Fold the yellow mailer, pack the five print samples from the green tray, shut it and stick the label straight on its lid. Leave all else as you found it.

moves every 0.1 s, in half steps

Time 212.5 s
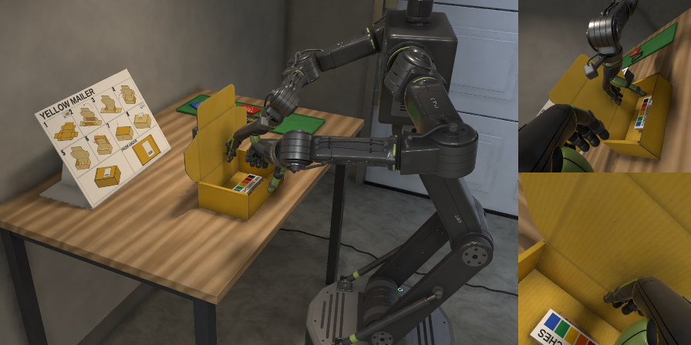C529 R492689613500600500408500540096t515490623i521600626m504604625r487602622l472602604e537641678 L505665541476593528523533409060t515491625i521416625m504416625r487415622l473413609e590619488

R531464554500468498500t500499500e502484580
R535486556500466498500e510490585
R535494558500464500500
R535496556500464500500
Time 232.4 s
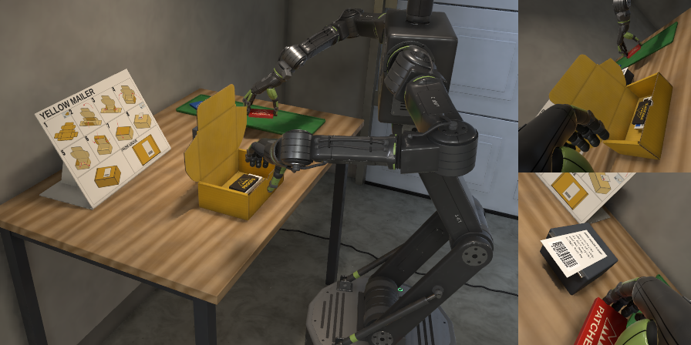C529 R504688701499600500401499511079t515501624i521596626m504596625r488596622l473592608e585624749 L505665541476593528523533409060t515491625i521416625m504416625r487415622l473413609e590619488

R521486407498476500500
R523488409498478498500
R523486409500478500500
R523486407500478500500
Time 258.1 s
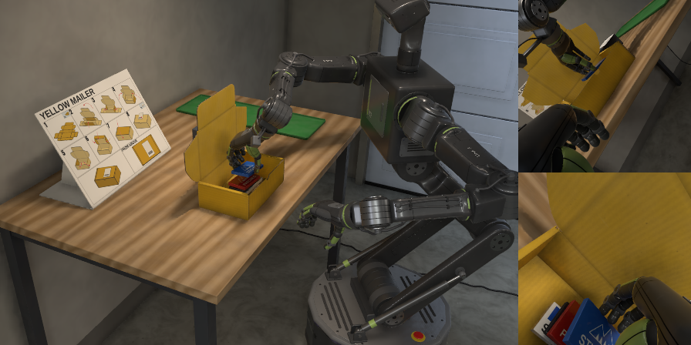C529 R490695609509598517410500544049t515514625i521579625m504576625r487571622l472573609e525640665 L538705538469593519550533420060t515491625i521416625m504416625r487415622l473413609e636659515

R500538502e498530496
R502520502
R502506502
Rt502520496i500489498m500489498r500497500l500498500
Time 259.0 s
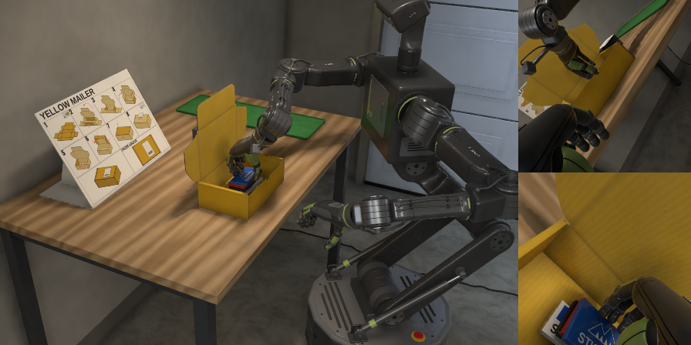C529 R490699609507598517410499544047t515515624i521576625m504578626r487571622l472573609e525644665 L538705538468593519550533420060t515491625i521416625m504416625r487415622l473413609e636659515

R502496502t500495500i500506500m500506499r500507500l500506500
R504480504t500489500i500513501m500510500r500514500l501514500
R504460508t500491500i500514500r500514500
R509444517500492500500t500495500i500507500
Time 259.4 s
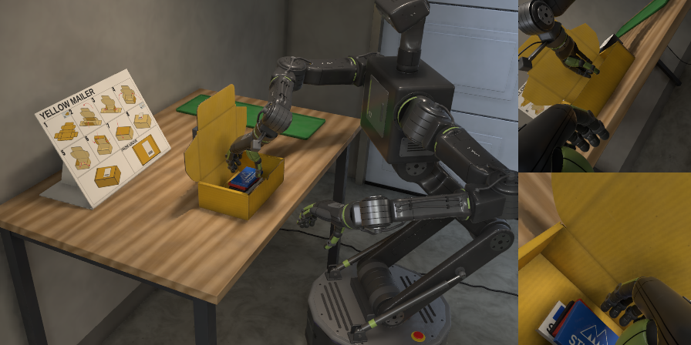C529 R490695609508598516410500544067t515506624i521588626m504587626r487585622l473587609e525642666 L538705538469593519550533420060t515491625i521416625m504416625r487415622l473413609e636659515

R517438525498482504500i500501500m500501500
R522456531498474506500i500498500l500501500
R524476537498470506500e485474561
R526486537498468506500l500502500e491466564
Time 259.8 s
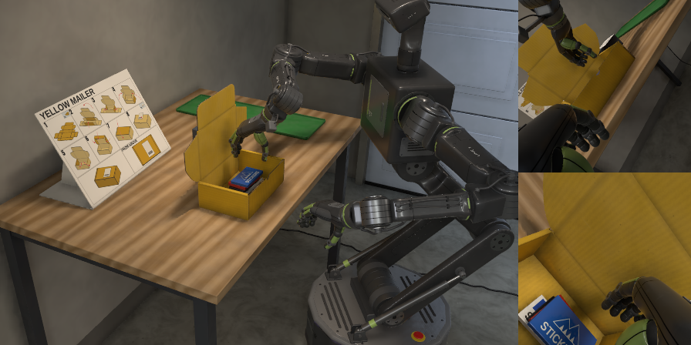C529 R494686616501599516404497527069t515505624i521589625m504589626r487588622l473589609e522635678 L538705539468593519550533420060t515491625i521416625m504416625r487415622l473413609e636659515

R528490538498468506500e495464564
R528492538498468506500e497472562
R528490538496468504500e497482564
R528490538496468504500e499488564
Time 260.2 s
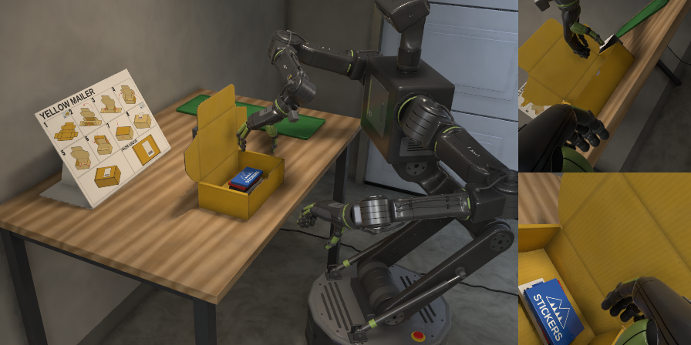C529 R500684623492599513400492502069t515505624i521589625m504589626r487588622l473589609e521629693 L538705538468593519550533420060t515491625i521416625m504416625r487415622l473413609e636659515

R526490537498468506500
R526490537498468506500
R526490537496466506500
R526490537496466506500e506510570
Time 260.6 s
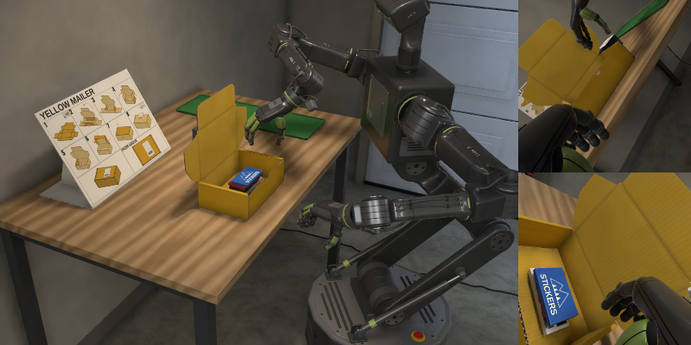C529 R505682630485599508403487480069t515505624i521589625m504589626r487588622l473589609e521628708 L538705538468593519550533420060t515491625i521416625m504416625r487415622l473413609e636659515

R526490537498468506500e508514569
R524492533498472506500
R521494527498476504500
R511494515498486502500
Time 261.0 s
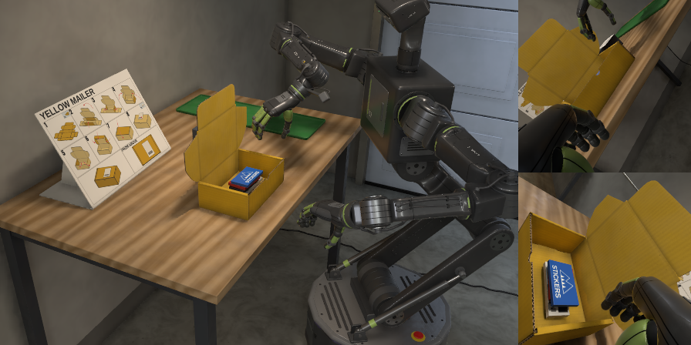C529 R511681638479598502412482457069t515505624i521589625m504589626r487588622l473589609e524630722 L538705539468593519550533420060t515491625i521416625m504416625r487415622l473413609e636659515

hold
R500500502
R500500502
hold
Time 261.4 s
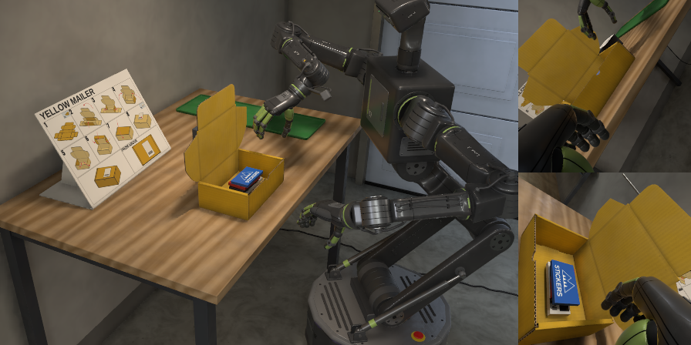C529 R511680638479598501413481455069t515505624i521589625m504589626r487588622l473589609e524630723 L538705538468593519550533420060t515491625i521416625m504416625r487415622l473413609e636659515

hold
R500498504
R498498504
R498498504
hold
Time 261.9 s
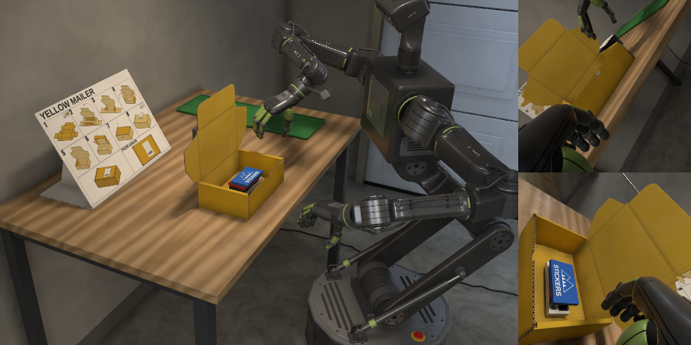C529 R511680638479598501412481455069t515505624i521589625m504589626r487588622l473589609e524630724 L538705538468593519550533420060t515491625i521416625m504416625r487415622l473413609e636659515

hold
hold
R502496502 L500494502
R502486502e500486498 L500486502e500488500
R500474502e500472498 L500474502e500474500
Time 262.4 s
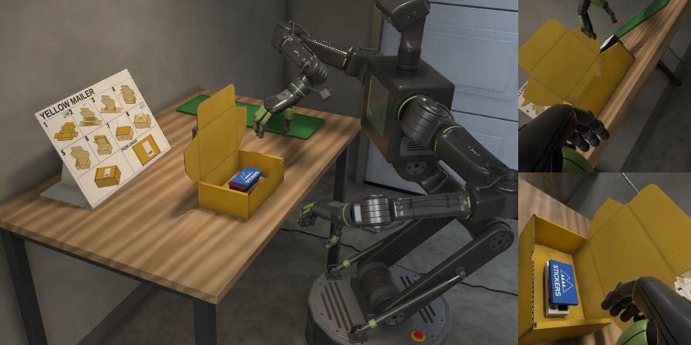C529 R511679638479598501412481455069t515505624i521589625m504589626r487588622l473589609e524629724 L538704538469593519550533420060t515491625i521416625m504416625r487415622l473413609e636658515

R500464502e500462498 L500462502e500464500
R500454502e500458498 L500454502e500462500
R500448502e500454498 L502448502e502458500
R500450502e500454498 L502448502e502456500
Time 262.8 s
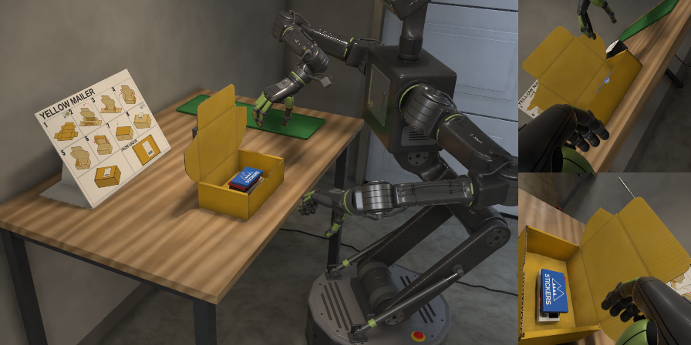C529 R511669638479598501412481455069t515505624i521589625m504589626r487588622l473589609e525620724 L538694538468593519550533420060t515491625i521416625m504416625r487415622l473413609e636650515

R502456502e500456498 L502454502e500456500
R502458502e500458498 L500458502e500460500
R502458502e500460498 L500458502e500460500
R500460502e498462498 L500460502e500462500
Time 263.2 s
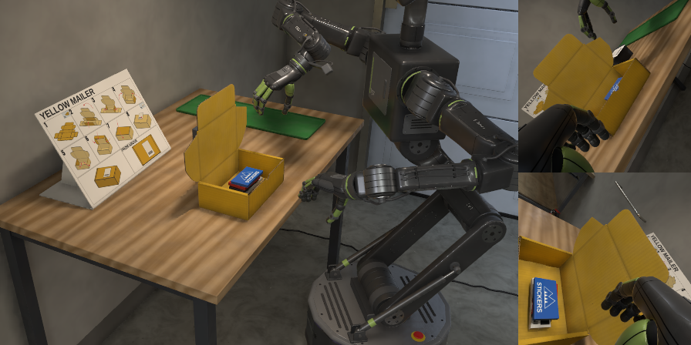C529 R511660638479598501412481455069t515505624i521589625m504589626r487588622l473589609e525610724 L538685538468593519550533420060t515491625i521416625m504416625r487415622l473413609e636640515

R500458502e498460498 L502458502e500460500
R500454504e500456498 L502454502e500456500
R502454504e500456498 L502454502e500454500
R502454502e500456498 L500454502e500456500
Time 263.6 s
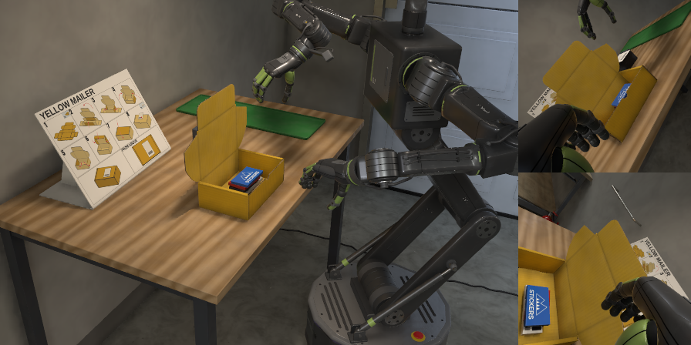C529 R511650638479598501412481455069t515505624i521589625m504589626r487588622l473589609e525601724 L538676538469593519550533420060t515491625i521416625m504416625r487415622l473413609e636631515

R502460502e498458496 L500458502e500458500
R502460502e498458496 L502460502e500458500
R502464502e498460496 L502462502e500456500
R502474502e498470496 L502472502e500464500
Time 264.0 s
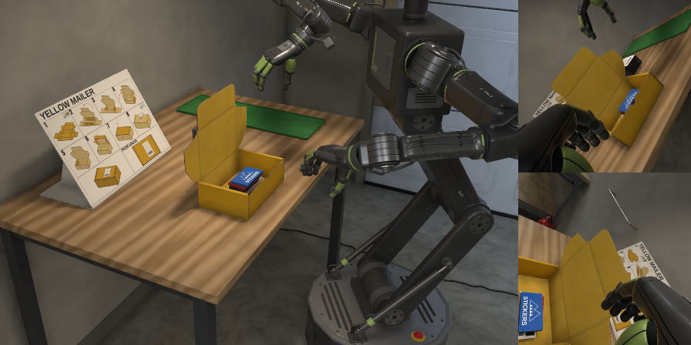C529 R511642638479598501412481455069t515505624i521589625m504589626r487588622l473589609e525592724 L538667538468593519550533420060t515491625i521416625m504416625r487415622l473413609e636621515

L502486504e500484500
Le500498500
hold
hold
hold
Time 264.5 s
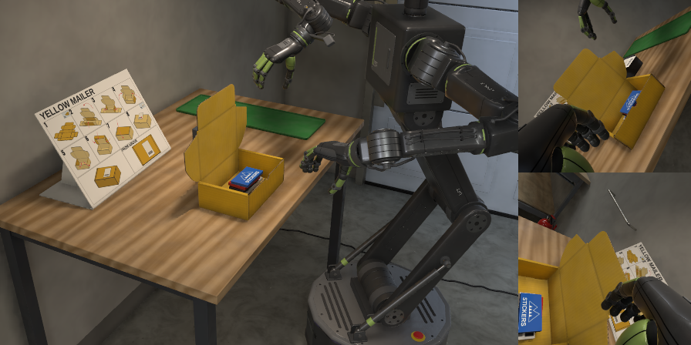C529 R511641638479598501412481455069t515505624i521589625m504589626r487588622l473589609e524590724 L538666539469593519550533420060t515491625i521416625m504416625r487415622l473413609e636619515

hold
B500502498
B499508493
R502496502 B499516486
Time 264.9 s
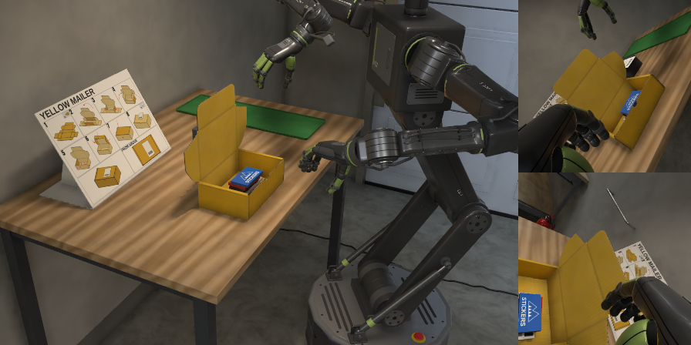C529 R511641639479598501412481457069t515505624i521589625m504589626r487588622l473589609e525590723 L537665538469593519549533419060t515491625i521416625m504416625r487415622l473413609e635619513

B498524480
B498530475
B498537469
B497542464
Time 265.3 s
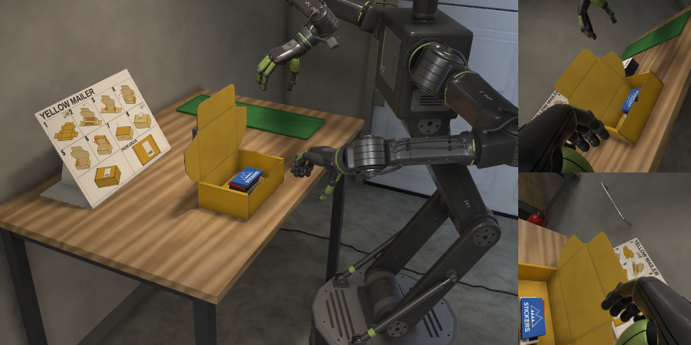C529 R513640633479598502409481463069t515505624i521589625m504589626r487588622l473589609e534590717 L532665532470593521543533416060t515491625i521416625m504416625r487415622l473413609e627619499

B497547460
B497551457
R502498500 B498554454
B498556452
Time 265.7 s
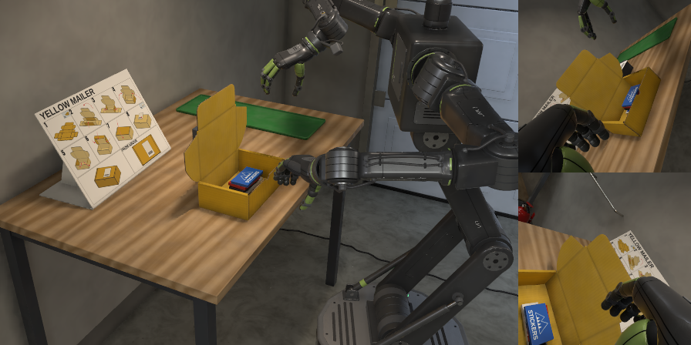C529 R516640623479598506405481477069t515505624i521589625m504589626r487588622l473589609e547590705 L520665520474593526530533411060t515491625i521416625m504416625r487415622l473413609e611619477

L500498500 B497558451
B497558450
B497557451
B497556453
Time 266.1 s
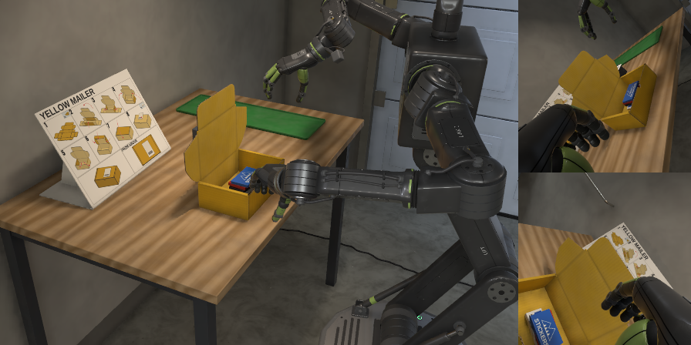C529 R518640613481598509402481492069t515505624i521589625m504589626r487588622l473589609e561590689 L505666510478593530516533407060t515491625i521416625m504416625r487415622l473413609e589619454

B497553455
B498549458
B498545461
B498540466
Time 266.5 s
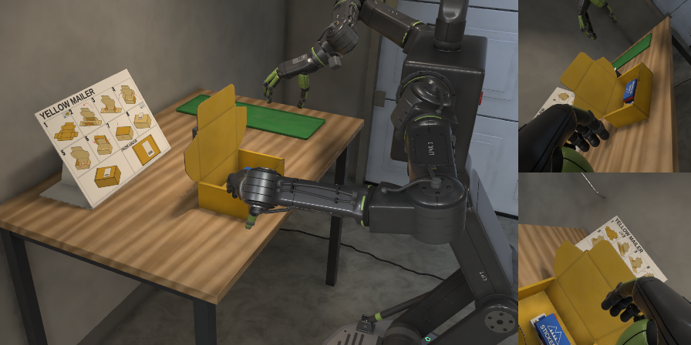C529 R517640605482598511402481503069t515505624i521589625m504589626r487588622l473589609e571590674 L493666504482593532506533406060t515491625i521416625m504416625r487415622l473413609e568619437

B498533471
B498527477
B498520483
B499513489
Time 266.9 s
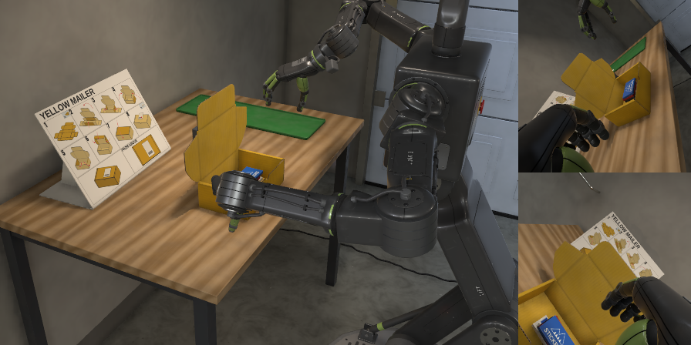C529 R517641600483598512402481510069t515505624i521589625m504589626r487588622l473589609e576590665 L485666501484593533499533406060t515491625i521416625m504416625r487415622l473413609e555619428

hold
hold
hold
hold
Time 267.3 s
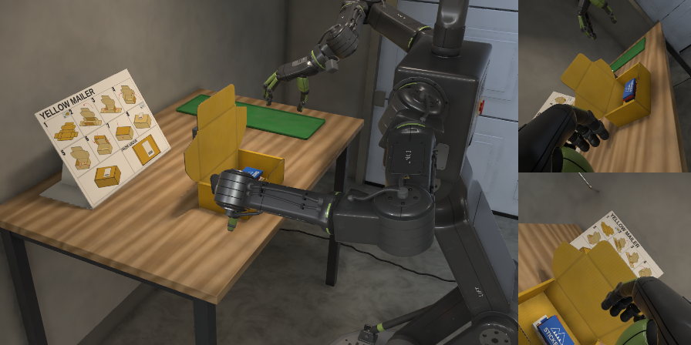C529 R517641600483598512402481511069t515505624i521589625m504589626r487588622l473589609e576590664 L485665502484593533498533406060t515491625i521416625m504416625r487415622l473413609e553619428

hold
hold
hold
hold
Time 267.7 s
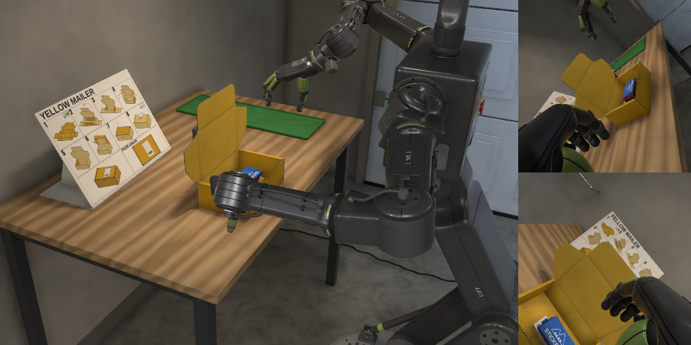C529 R517640600483598512402481511069t515505624i521589625m504589626r487588622l473589609e575590663 L485666501484593533498533406060t515491625i521416625m504416625r487415622l473413609e553619428

hold
hold
R499500510504488500500t500504500i500496500m500496500r500496500l499498500 L501494516498504502500
R493502520508474500500t500505500i500497500m500499499l499498500 L500490534498510506500
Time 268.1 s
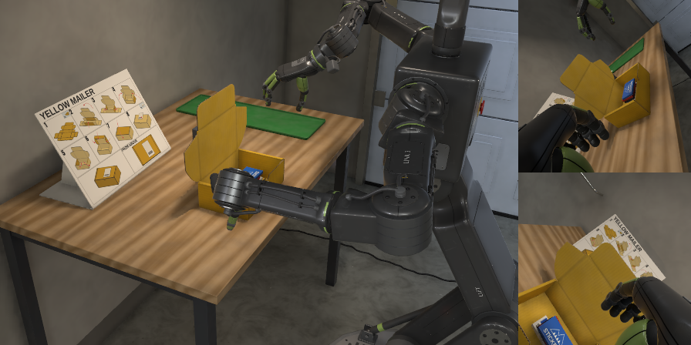C529 R516641601482597513402481504065t515507624i521587625m504587626r487586622l473586610e577590665 L484665503484593533496532406060t515491625i521416625m504416625r487415622l473413609e552619428

R493502528508466500500t500504500i500497500m500497500 L497486552495516510500
R495504528508464502500t500506500i500496500m500498500l499502499 L497484562493520512500
R495504528510464503500t500499500i500499500m500500501 L497484566493522512500
R495504528510466501500t500499500m500499500l499504498 L496484568493522512500
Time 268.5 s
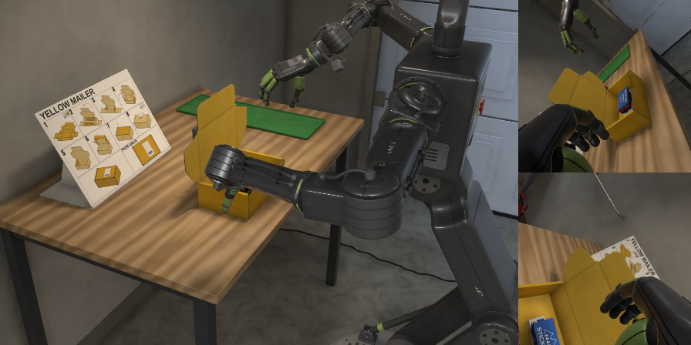C529 R514642607477596515405481476059t515510625i521584625m504585626r487585622l473583611e586594671 L483662517481593531478527406060t515491625i521416625m504416625r487415622l473413609e541614431

R495504528508466500500l499504498 L497482566493522512500
R497504528508464502500e541506518 L497482566493522512500
R496504530510464503500e537498514 L497484566495522512500
R498504530510464503500e533500512 L496484568495522512500
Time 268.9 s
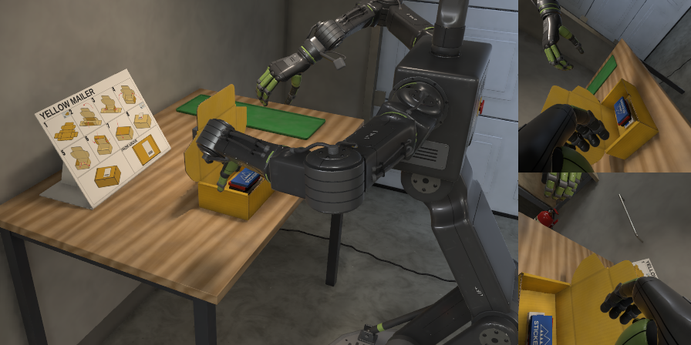C529 R512643613472595515415483450060t515509625i521584625m504585625r487585622l473583611e595595675 L481659532478593530460520410060t515491625i521416625m504416625r487415622l473413609e528608439

R498504530510464501500e529504512 L495484566493522512500
R498504530510464501500 L495484566493520512500
R498506530510464501500 L495484566493520514500
R500506532510464501500 L497484564493522514500e451468560
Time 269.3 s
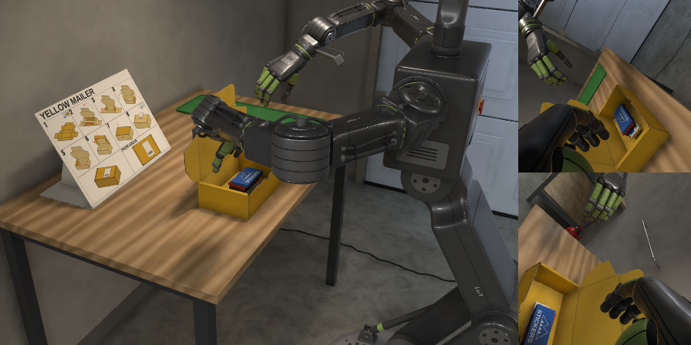C529 R511644620468594514432488428060t515509625i521584625m504584625r487585622l473583611e600596677 L479656546475592529445511417060t515491625i521416625m504416625r487415622l473413609e515602450

R502506532510464503500 L497484564495522512500
R502506532510464503500 L495482564495522512500
R502506532510464501500 L495484564493522512500
R500506532510462501500 L491486562493522512500
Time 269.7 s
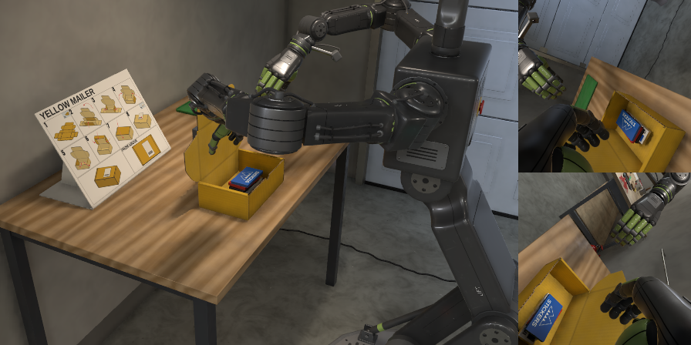C529 R511646626464592512451492413060t515509625i521584625m504584625r487585622l473583611e603599679 L477653559472592529432503426060t515491625i521416625m504416625r487415622l473413609e506597464

R500506534510462501500 L485490559495522510500
R502506534510464501500 L477494557496524506500e468492576
R502506534510464503500 L465502550496526502500e467500586
R496508536510464503500 L456508544498526498500
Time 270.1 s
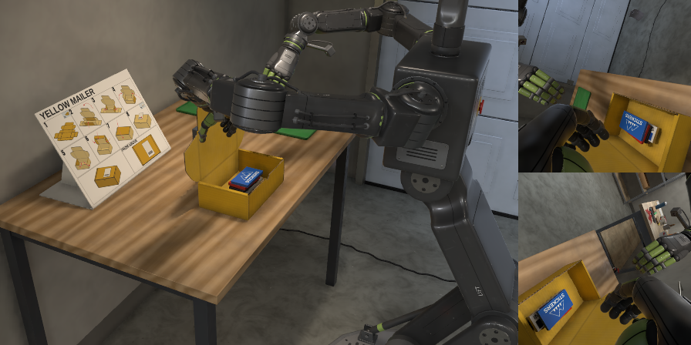C529 R510648635459591508480500402060t515509625i521584625m504584625r487585622l473583611e602604679 L470653573475592531418497442060t515491625i521416625m504416625r487415622l473413609e499595481

R484510535508464500500 L448512539498524496500
R468512532506464496500 L446514537498524496500e479542599
R446516531502464494500 L454518532498520498500e485546593
R429520526498466494500 L465522524498516498500e494546584
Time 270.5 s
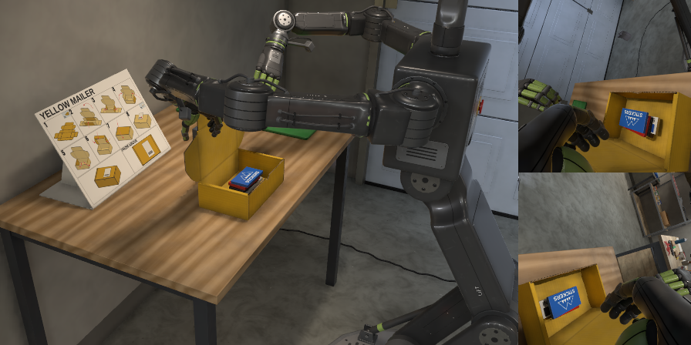C529 R501651642461592499507502400060t515509625i521584625m504584625r487585622l473583611e591607676 L460657581483593533410499457060t515491625i521416625m504416625r487415622l473413609e494603501

R429524520498472494500 L479524517500510498500e499532564
R437526517498476496500 L493530510
R458534508498482498500 L502530504
R480542497500492498500 L504530502500500502500
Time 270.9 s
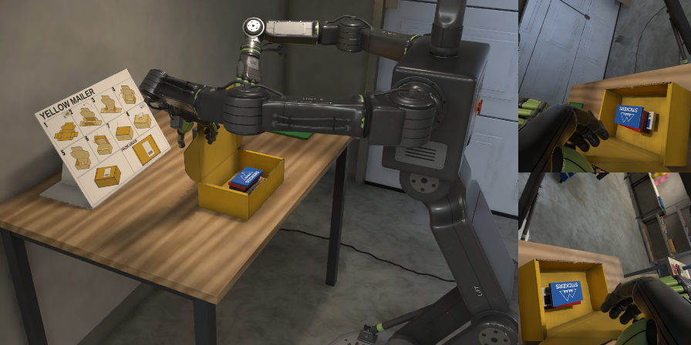C529 R489659645465593490524499403060t515509625i521584625m504584625r487585622l473583611e571612663 L458664583485593533408500460060t515491625i521416625m504416625r487415622l473413609e494609509

R494546494e481516481 L506532502
R500544494 L508528504500500500500
R502528496 L506518502
R502512498
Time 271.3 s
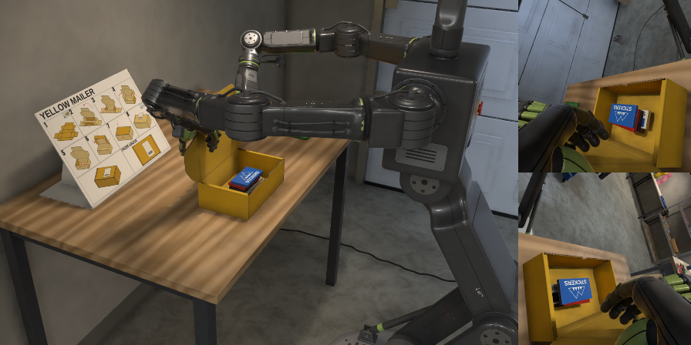C529 R488667644465593491524499403060t515509625i521584625m504584625r487585622l473583611e569615661 L458669584485593533408500460060t515491625i521416625m504416625r487415622l473413609e494613511

hold
L504498498
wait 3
R504498498
R504496494 L504496496
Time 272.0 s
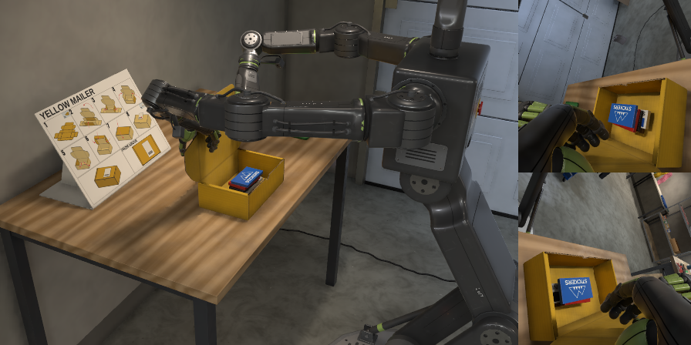C529 R488667644465593491524500403060t515509625i521584625m504584625r487585622l473583611e569616661 L458669584485593533408500460060t515491625i521416625m504416625r487415622l473413609e494613510

hold
hold
hold
R511504491506508502500 L514504497498492504500
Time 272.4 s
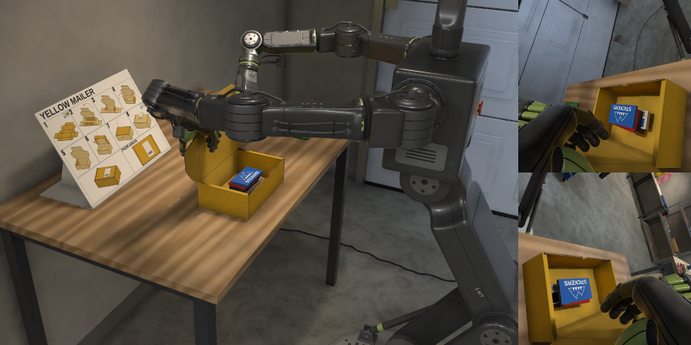C529 R488667644465593491524500403060t515509624i521584625m504584625r487585622l473583611e569615662 L458669584485593533408500460060t515491625i521416625m504416625r487415622l473413609e494613510

R519510483510518503500 L526508497495482510500
R519504479510526503500 L528504497493474510500
R515496479508530500500 L526498501494470506500
R509496478508532498500 L522496505494468504500
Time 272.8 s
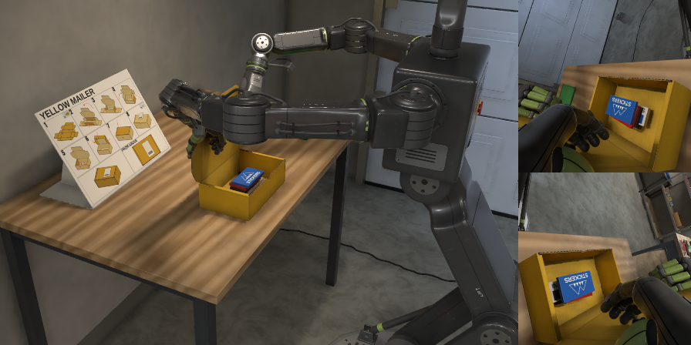C529 R491668640464593505506507400062t515508624i521584625m504584625r487585622l474584611e577613668 L463671583474593526417492445061t515492624i521416625m504416625r487415622l473413609e494610500

R505496480508532498500t501502500l498503498 L522496507494468506500e503470484
R505496476510532501500l497504498e508470504 L522496509494468508500l499500500e500478494
R505496474510532501500t501504500l496504498 L523498511493468510500l498500500e504462498
R504496470512528503500l496504497 L527498515495472510500t501496500
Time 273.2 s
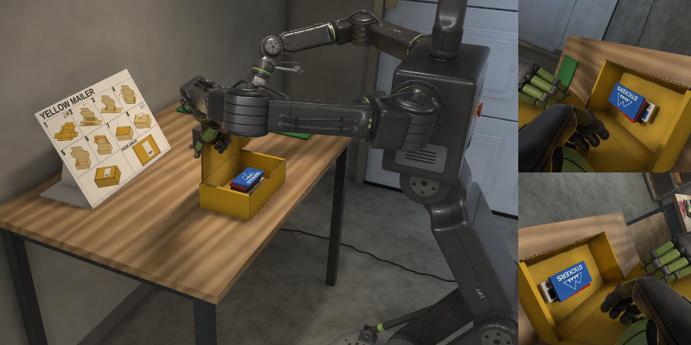C529 R492668636468593519482514403062t515507624i521584625m504584625r487585622l475584610e580607670 L467671585464592514433485427063t514494624i521416625m504416625r487415622l474413609e495603497

R500494466512524505500t501505500l496504497 L529494520497476510500t501497500i500501500r500503500l498503500
R498498464510518505500l496503497 L529498522497482510500t501493500i500504500m500501500r500506500l499506500
R498496468506512504500l497501498 L523496521499488510500t501491500i500505500m500502500
R499496478504506504500t500505500l498501499 L515496513t500493500i500503500
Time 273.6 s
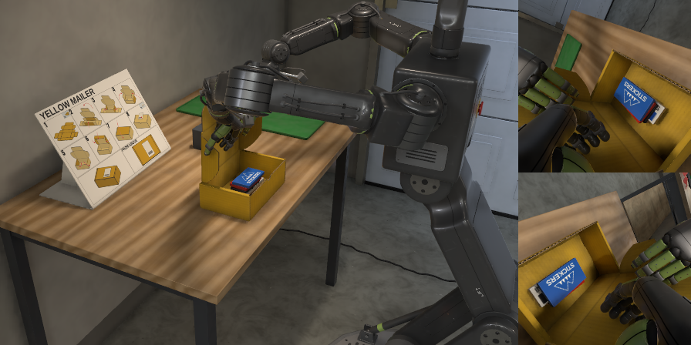C529 R492668630468590530468519407062t516508624i521584625m504584625r487585622l471588607e578601668 L471670589456590507446480419058t515491624i521419625m504417625r487420622l473419609e496595500

Rl501499501 L508496504t500499500i500497500m500499500r500495500l500494500
Rl502499502 Lt499500500
Rt499505500l502498502 Lt499500500i500496500
hold
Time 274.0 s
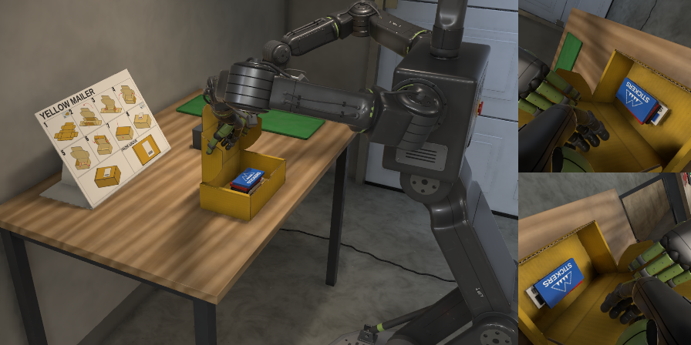C529 R492668629468589531467520408061t516509624i521584625m504584625r487585622l472587609e578600668 L472670590456589507446480418061t516492624i521416625m504416625r487416622l473413609e496594500

Lt499498500
Lt499497500
R502496498500500500500t499502500i500495500m500495500r500495500l500494500 L502496498500498500500t499498500i500506500m500505500r500505500l500505500
R504496500498500502500t500501500 L502496496502498500500t500499500
R504496500496502504500i500495500m500495500r500495500l500495500 L504496496506498500500m500505500r500505500
